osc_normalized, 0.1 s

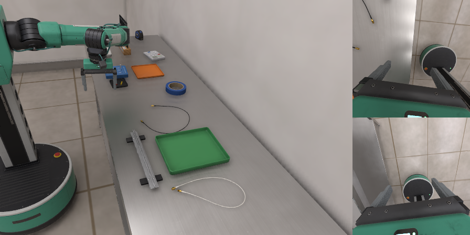R 603 20 190, 0 0 -100, 0 -100 0, 110. L 357 471 134, -2 -3 -100, -18 -98 3, 110. Camera 1332 314 675, -71 39 -58, 44 90 7

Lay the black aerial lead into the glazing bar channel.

[0.000, 0.000, 0.000, 0.000, 0.000, 0.000, -1.00, 0.018, 0.016, -0.011, -0.015, 0.001, -0.085, -1.00]
